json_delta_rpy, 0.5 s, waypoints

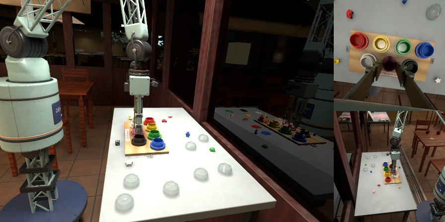R 554 -277 41, 0 0 -100, 0 -100 0, 49. Base. Camera 482 -1079 385, 24 92 -31, 97 -23 7

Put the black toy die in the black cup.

{"arm": {"position": {"x": 0.0, "y": 0.0, "z": -1.9}, "grip": 0.39}, "base": {"forward": 0.0, "left": -0.1, "turn_left": 0.0}}
